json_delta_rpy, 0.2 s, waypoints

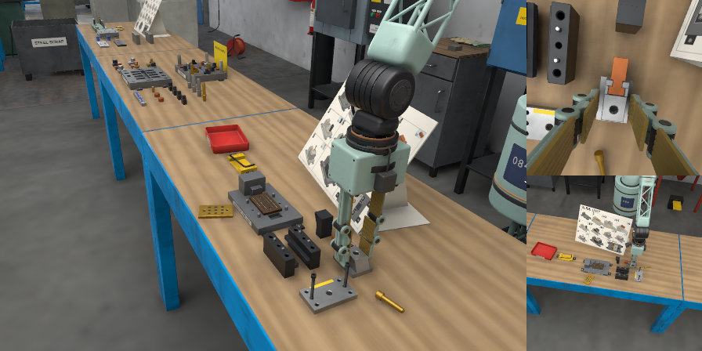R 835 107 40, 0 -1 -100, -100 1 0, 46. Camera 1316 643 580, -40 -79 -47, -90 44 1

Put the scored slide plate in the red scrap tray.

{"arm": {"position": {"x": 0.0, "y": 0.0, "z": 6.0}, "rotation": {"roll": -0.1, "pitch": -0.1, "yaw": 0.0}}}
